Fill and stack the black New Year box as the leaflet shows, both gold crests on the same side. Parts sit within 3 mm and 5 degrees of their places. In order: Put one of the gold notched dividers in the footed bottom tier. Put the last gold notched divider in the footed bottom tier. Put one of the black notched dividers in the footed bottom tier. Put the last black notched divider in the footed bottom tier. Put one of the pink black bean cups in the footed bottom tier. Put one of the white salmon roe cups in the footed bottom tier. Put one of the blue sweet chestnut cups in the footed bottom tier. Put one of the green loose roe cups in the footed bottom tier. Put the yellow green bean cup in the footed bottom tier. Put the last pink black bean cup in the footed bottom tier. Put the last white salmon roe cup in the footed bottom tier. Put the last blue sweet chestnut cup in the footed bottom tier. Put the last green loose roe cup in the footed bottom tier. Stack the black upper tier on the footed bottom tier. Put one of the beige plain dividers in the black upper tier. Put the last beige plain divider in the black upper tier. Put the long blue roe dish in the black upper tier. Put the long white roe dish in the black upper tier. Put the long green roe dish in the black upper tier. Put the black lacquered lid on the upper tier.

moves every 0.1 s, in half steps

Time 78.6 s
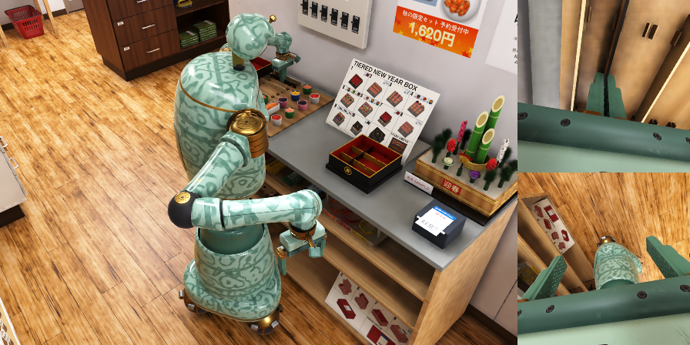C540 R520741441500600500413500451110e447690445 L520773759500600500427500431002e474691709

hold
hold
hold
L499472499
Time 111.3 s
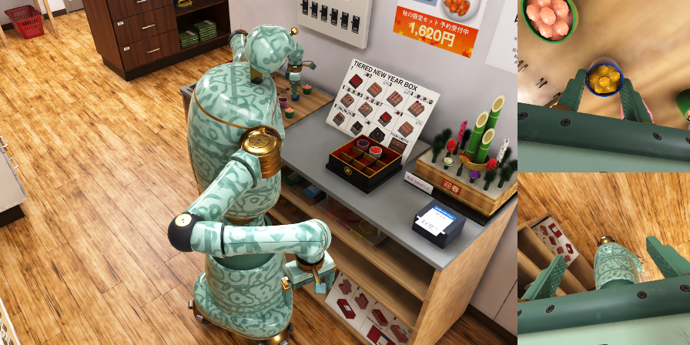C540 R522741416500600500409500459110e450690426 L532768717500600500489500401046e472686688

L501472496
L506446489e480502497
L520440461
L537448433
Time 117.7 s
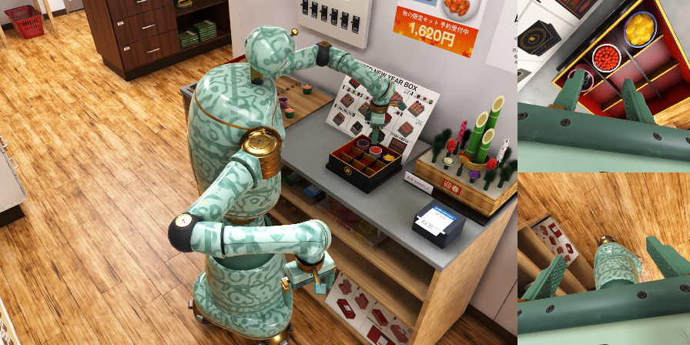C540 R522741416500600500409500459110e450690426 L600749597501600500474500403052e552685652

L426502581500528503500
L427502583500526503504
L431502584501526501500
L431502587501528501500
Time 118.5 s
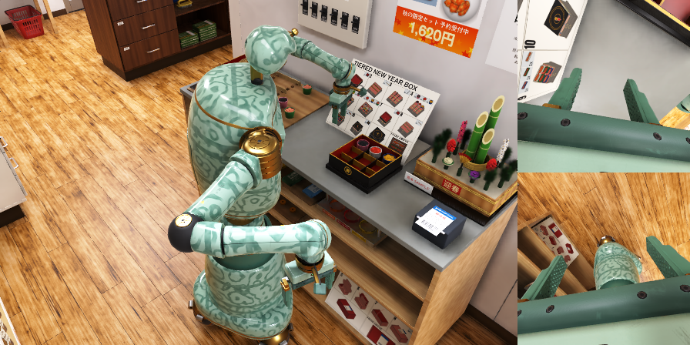C540 R522741416500600500409500459110e450690426 L572750634501600500439500421059e517687682

L450502594501526501500
L451502596500526500500
L457502599500526500500
L459502599501524501503
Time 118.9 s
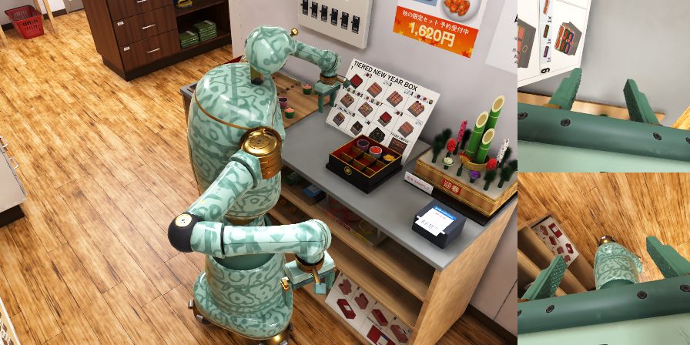C540 R522741416500600500409500459110e450690426 L561750655501600500424500435059e497687688

L464502600501524501500
L466500600500524500500
L469500600500524500500
L473500604501524499500
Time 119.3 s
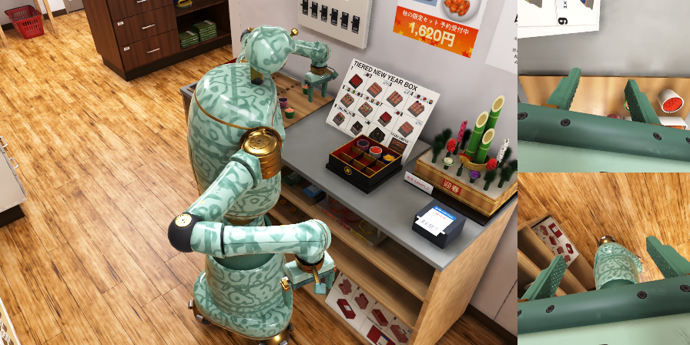C540 R522741416500600500409500459110e450690426 L554750677500600499414500450062e483685689

L475502606501524499500
L476502604501524501503
L479500604501524501500
L481500606501524499500
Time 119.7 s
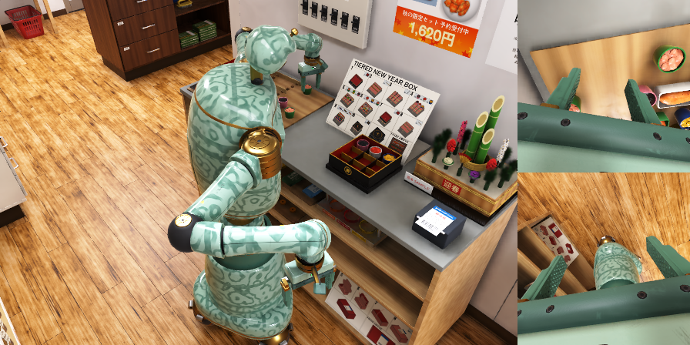C540 R522741416500600500409500459110e450690426 L549750700500600499406499466062e478684689

L481502603501524499500
L481502597503522500504
L485500582503518500500
L489500558501512499500
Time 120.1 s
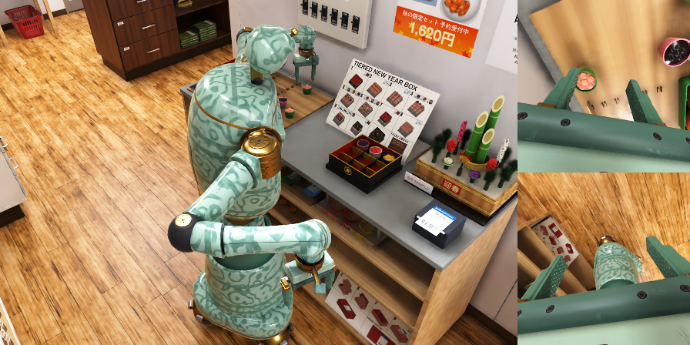C540 R522741416500600500409500459110e450690426 L544751721500600499402500482066e480685689

L494500531501506499500
hold
hold
hold
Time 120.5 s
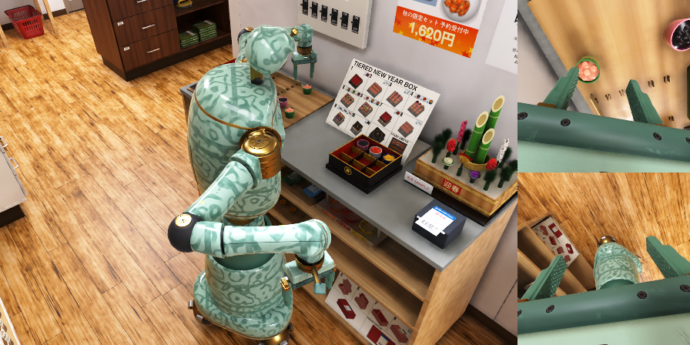C540 R522741416500600500409500459110e450690426 L543751725500600500401500484066e481685689

hold
hold
L514520514500502500497
L527542527500502500494
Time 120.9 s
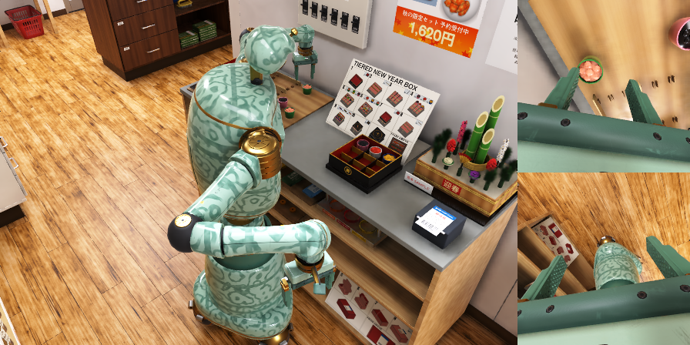C540 R522741415500600500409500459110e450690426 L545754727500600500401500485060e483685689

L529564527501500501500
L522570520
L510558510
L503538503
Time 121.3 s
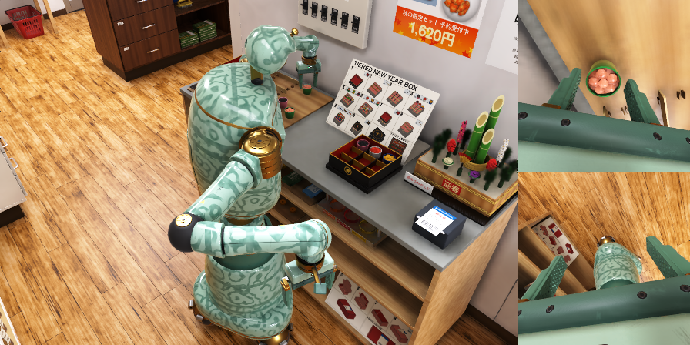C540 R522741416500600500409500459110e450690426 L549766730499600500401499485060e494690689

L500520500
hold
hold
L500498500500500500482
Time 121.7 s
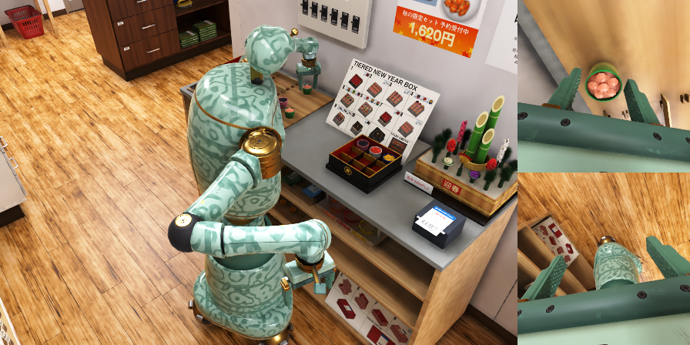C540 R522741416500600500409500459110e450690426 L549768730500600500401500485057e495691689

hold
L500500500
hold
L500500500500500500495
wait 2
L499474496
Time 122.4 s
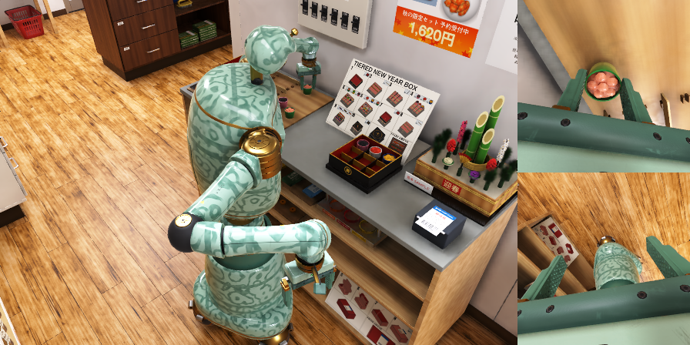C540 R522741416500600500409500459110e450690426 L549768730500600500401500485046e495691689

L499450487
L498440460
L499448428
L500466405
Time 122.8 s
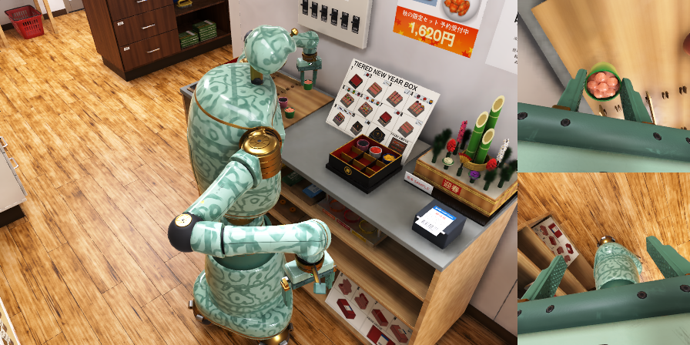C540 R522741416500600500409500459110e450690426 L549758722500600501401500485046e486687689

L498484395
L498494392
L500494391
L500494391
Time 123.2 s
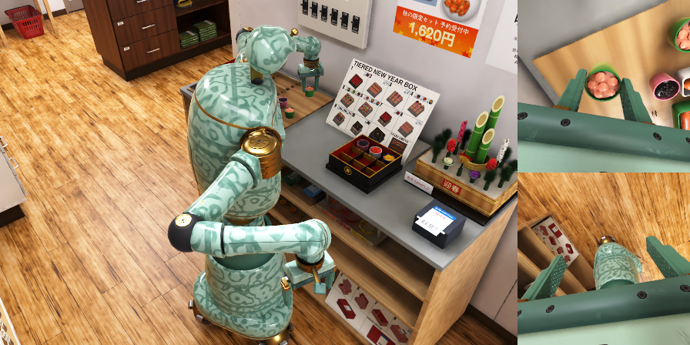C540 R522741416500600500409500459110e450690426 L549755699500600501401500485046e479684689

L503494391
L504494393
L508494391
L514494391499498501500
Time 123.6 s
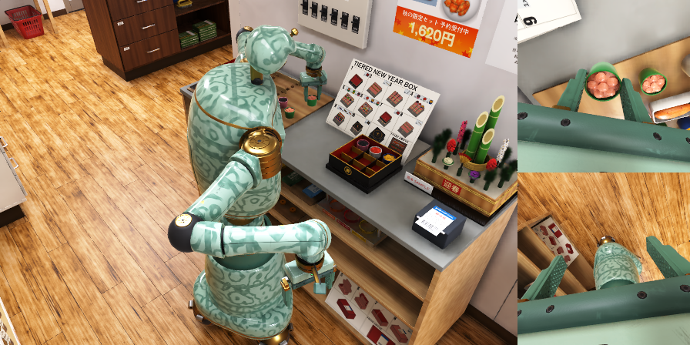C540 R522741416500600500409500459110e450690426 L550754676500600501401501485046e480684689

L517494391
L521494393
L524494396
L528492400e581512491
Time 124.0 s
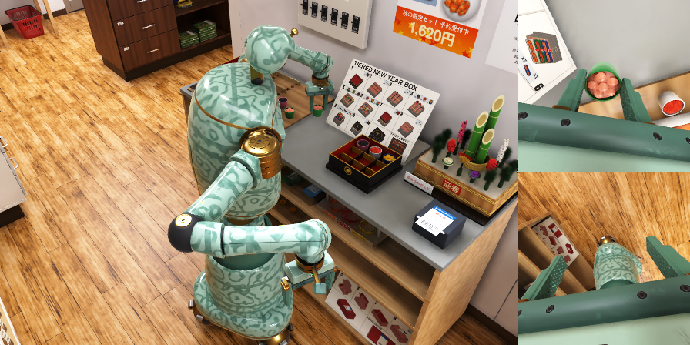C540 R522741416500600500409500459110e450690426 L554753656500600501401500484046e493688689

L531492400
L535490401
L538492401
L542492403
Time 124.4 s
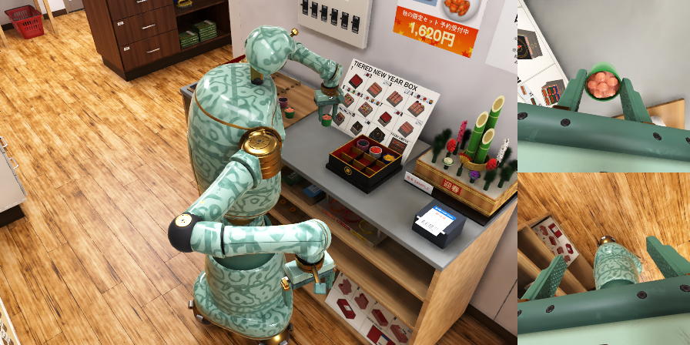C540 R522741416500600500409500459110e450690426 L563751631500600501401500484046e513690684

L546492404
L548492406499498499500
L550492406
L553492411
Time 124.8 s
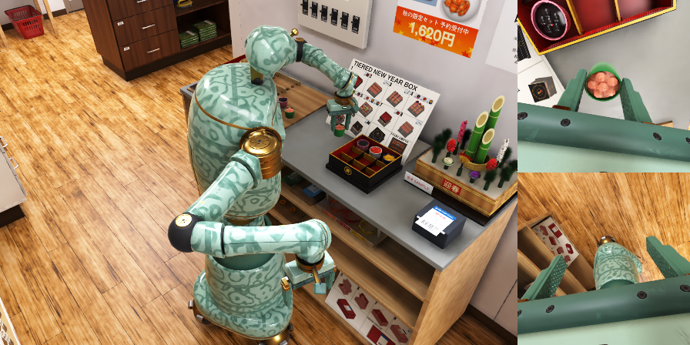C540 R522741416500600500409500459110e450690426 L573749611500600500402500483046e535691672

L553492414500500500500
L545492431
L533494451
L516496476
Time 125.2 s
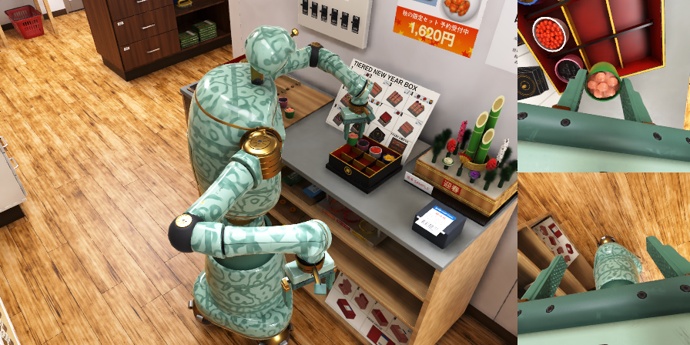C540 R522741415500600500409500459110e450690426 L583748595499600501402499483046e548691658

L504498493
hold
hold
hold
hold
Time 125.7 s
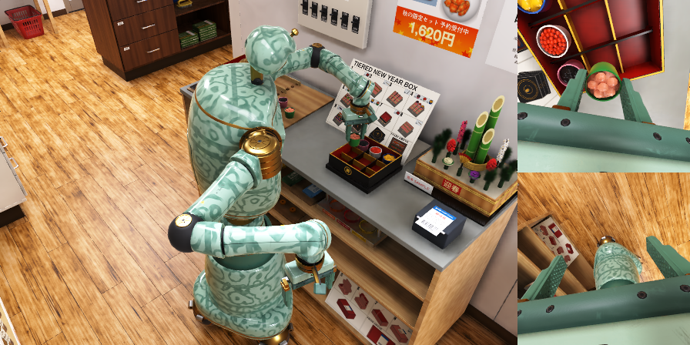C540 R522741416500600500409500459110e450690426 L583748594500600500402500483046e548691657

hold
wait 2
L499518501
L499536501
L500548500
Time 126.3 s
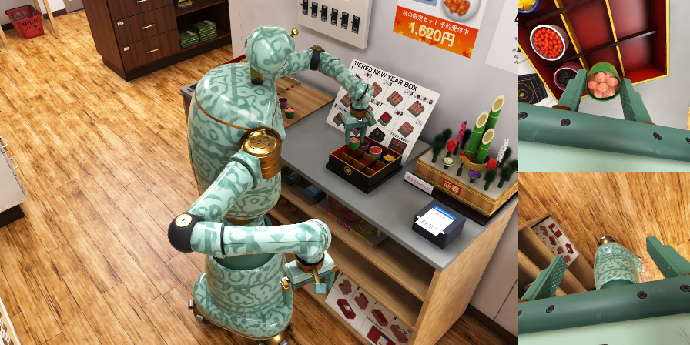C540 R522741416500600500409500459110e450690426 L583752594500600500402500483046e548693657

L500550500499500499500
L500542500
L499532501
L499526499
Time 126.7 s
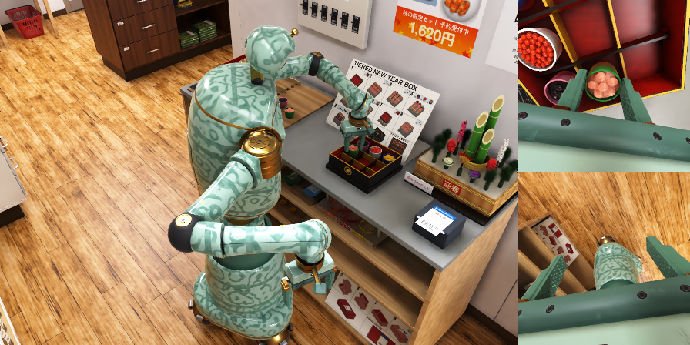C540 R522741416500600500409500459110e450690426 L583762594500600500402500483046e547699657

L499520499
hold
L499504501
hold
hold
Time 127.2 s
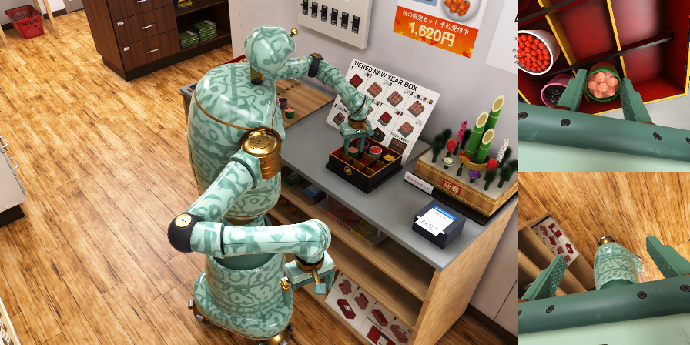C540 R522741416500600500409500459110e450690426 L583764594501600500402501483046e547701657

L500504500501500501510
L500504500501500501505
hold
hold
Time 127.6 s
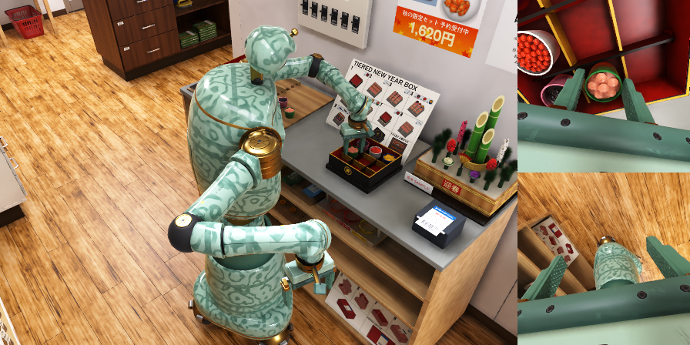C540 R522741416500600500409500459110e450690426 L583764594500600501402500483051e547701656

L499500501
hold
hold
L500476500
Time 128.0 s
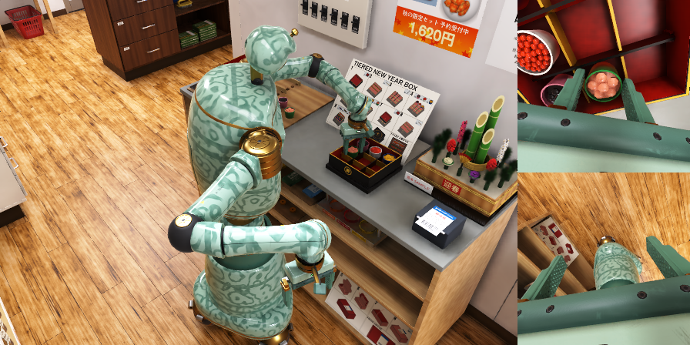C540 R522741416500600500409500459110e450690426 L583764594500600501402500483051e547701657

L499450504500498500500
L491430520500494500500
L481428544500490500500
L470450569499484501500
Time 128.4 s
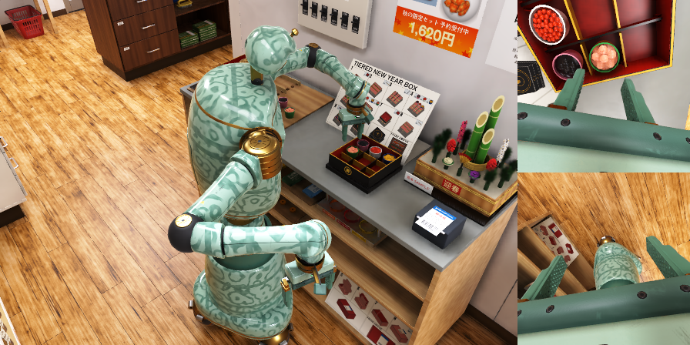C540 R522741415500600500409500459110e450690426 L581750601501600500403501477051e545692662

L462480587499480501503
L459498596501478501500
L458502597501478501500
L457502599501478501500
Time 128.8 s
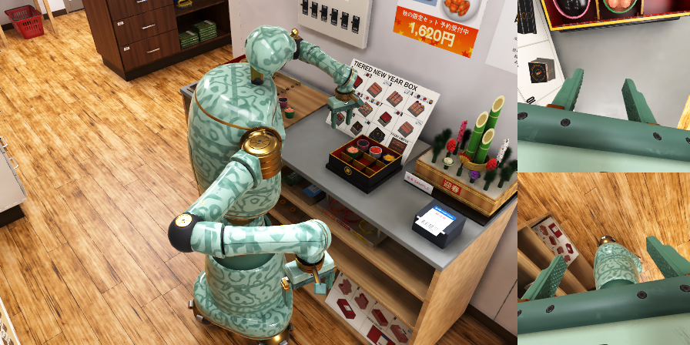C540 R522741416500600500409500459110e450690426 L572749621501600500408501462054e529690676

L458502597501478501500
L458502600500476500500
L459502599499476501503
L459502596500478503500
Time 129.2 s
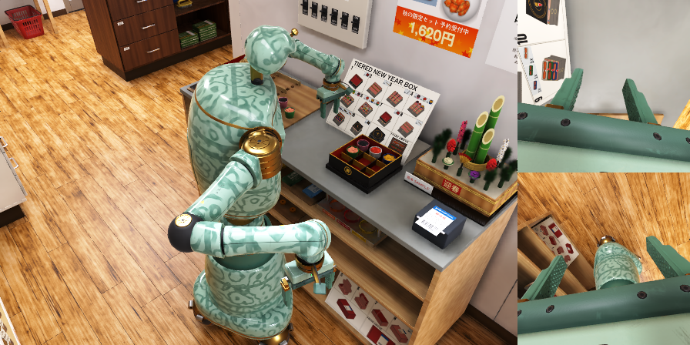C540 R522741416500600500409500459110e450690426 L563749643500600499416500446057e508689686

L459502599501478501503
L459502596501478499500
L459502596500478500500
L461502594501478501500
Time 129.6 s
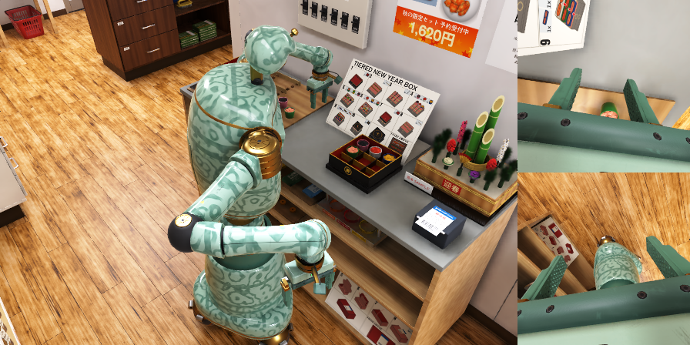C540 R522741416500600500409500459110e450690426 L555750661501600499424500434058e488686689

L462502596501478501500
L459502599501476501500
L461500597500476500503
L459500599501478499500
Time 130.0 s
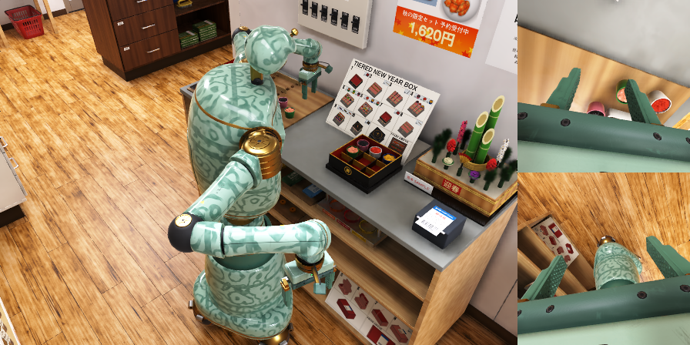C540 R522741416500600500409500459110e450690426 L546750685500600499439500421061e475684689

L459502596503478500500e460500494
L459502596501478501500
L462502596500478500503
L461502597500478500500
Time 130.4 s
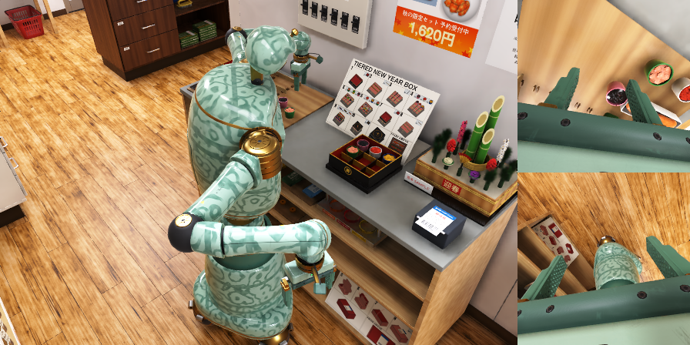C540 R522741416500600500409500459110e450690426 L537751706500600499453499412064e468683687

L459500599503478500500
L461500597503478500500
L464502592503478500500
L470502575500482500500e513510504
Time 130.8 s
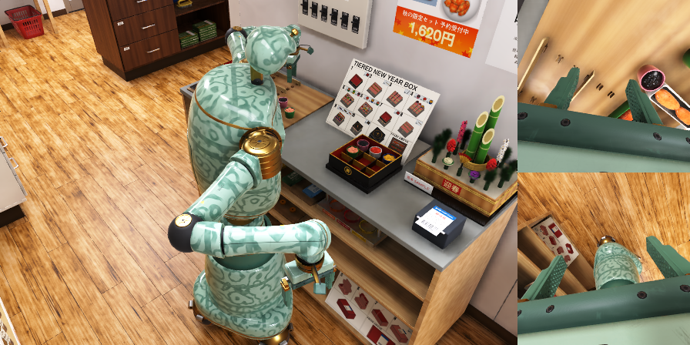C540 R522741416500600500409500459110e450690426 L528751727500600499468500405064e468683687

L478500555500488500500
L491500528503494500500
L497500508
hold
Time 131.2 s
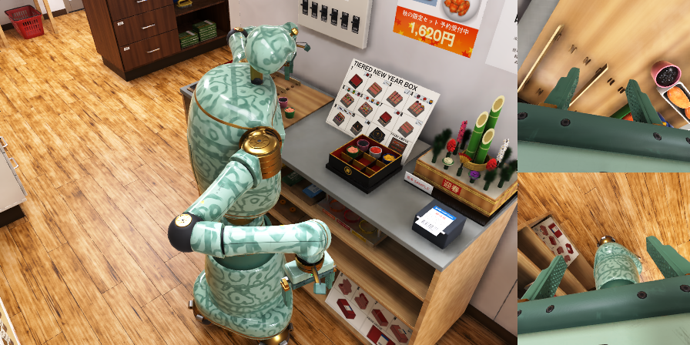C540 R522741416500600500409500459110e450690426 L526751732500600500471500404064e470684688

hold
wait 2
L501500499
hold
L501500499
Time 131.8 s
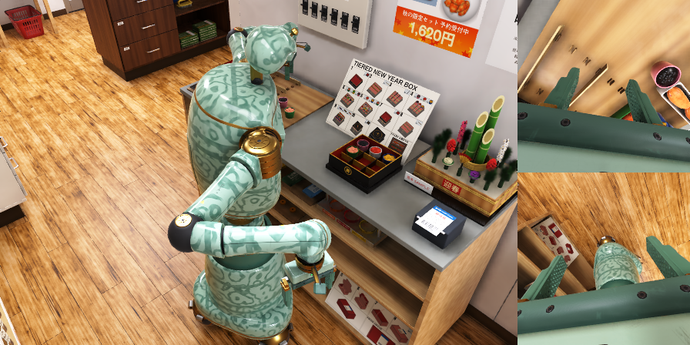C540 R522741416500600500409500459110e450690426 L526751732500600500471500404064e470684688

hold
hold
hold
B499497504
B496489514
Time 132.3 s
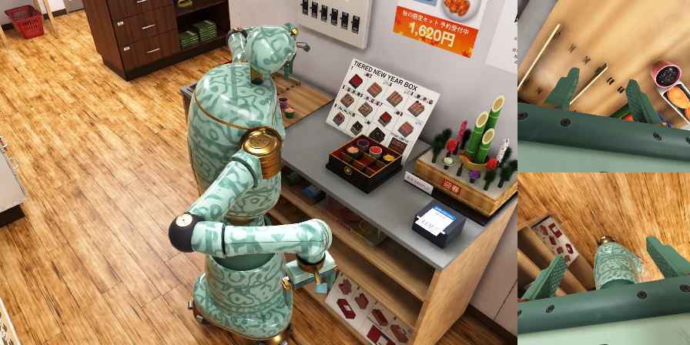C540 R522741416500600500409500459110e451690426 L526751732500600500472500404064e469684687

B493480529
B490471542
B488464551
B488461555
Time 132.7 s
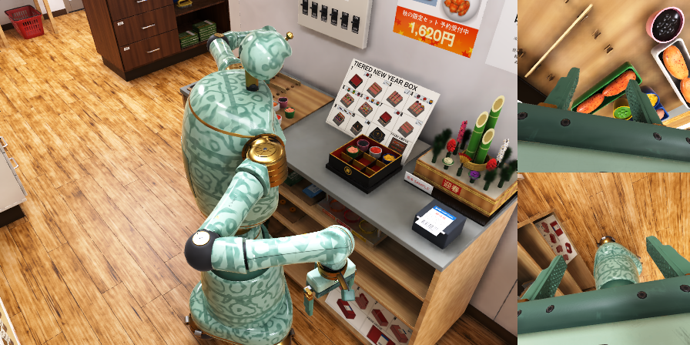C540 R537741409500600500415500447110e462690412 L497751723500600500485500401064e451684674

B488462553
B489467546
B492476535
B495486521
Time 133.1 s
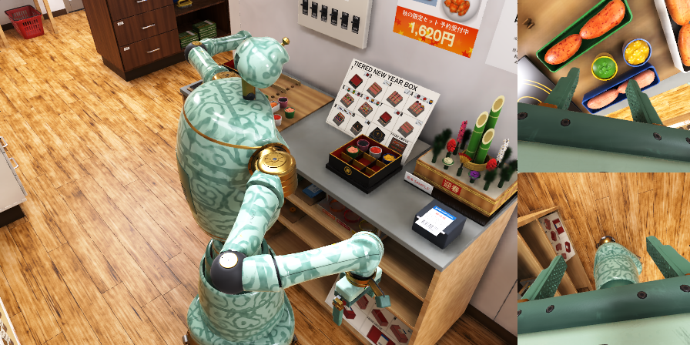C540 R550741405500600500422500437110e478690398 L474751712500600501497501400064e430684656

hold
hold
hold
hold
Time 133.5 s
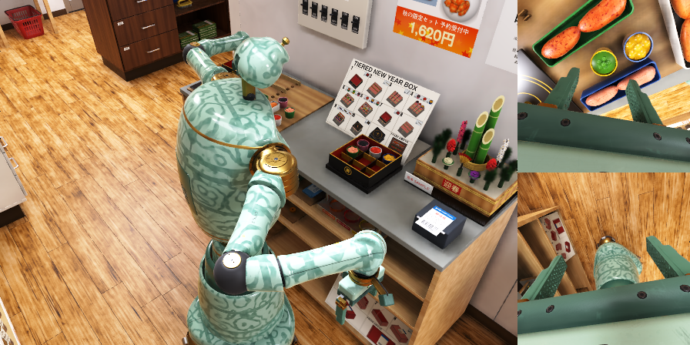C540 R552741406500600500423500436110e480690397 L471751712500600500498500400064e429684654

hold
L500524500500500500497
L500550500500500500495
L500562500
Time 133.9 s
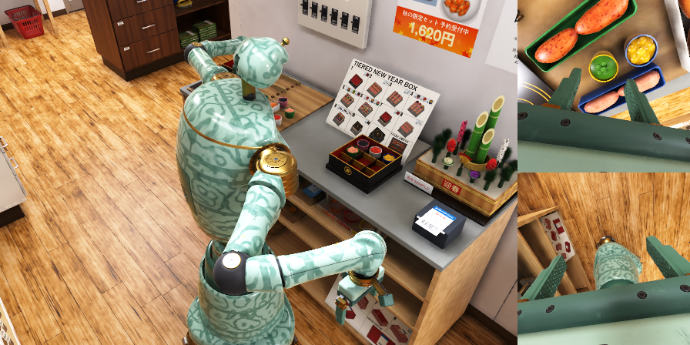C540 R552741406500600500423500436110e480690397 L471758712500600500498500400059e430684655

L500564500
L500550500
L499534499
L500516500
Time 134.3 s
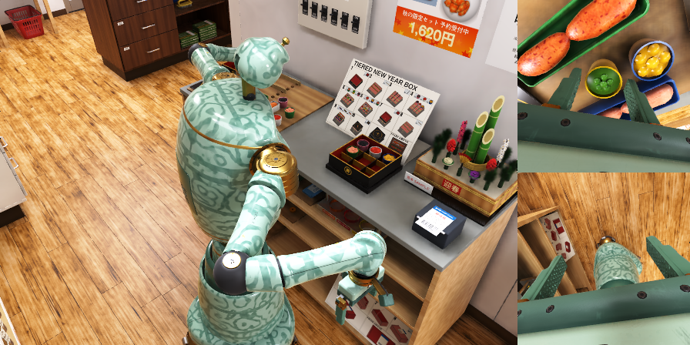C540 R552741406500600500423500436110e480690397 L471768712500600500498500400059e433686656

hold
hold
L499498499500500500482
hold
hold
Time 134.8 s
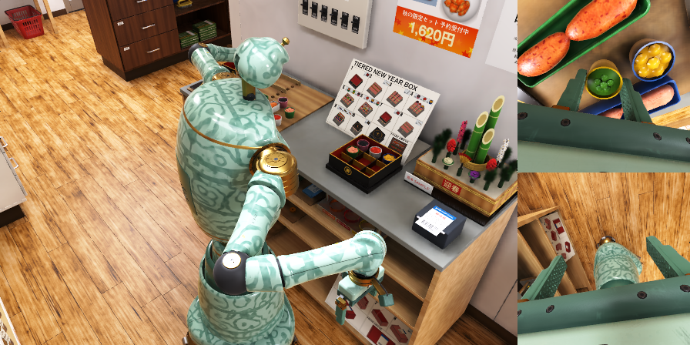C540 R552741406500600500423500436110e480690397 L471768712500600500498500400046e433686656

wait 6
L497500500
hold
hold
L500472500
L501442499
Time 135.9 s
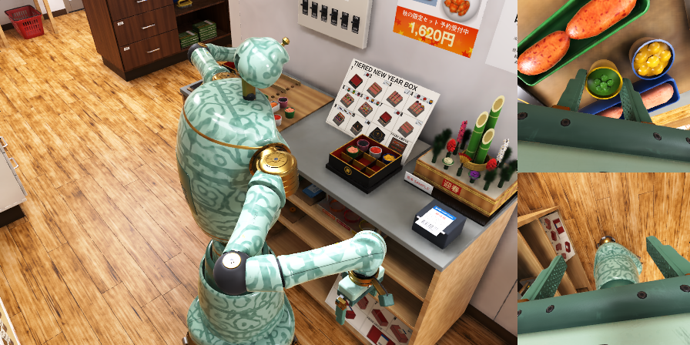C540 R552741406500600500423500436110e480690397 L471766712500600500498500400046e432685656

L506416492
L514404483
L539428459e483496491
L561460437e494498497
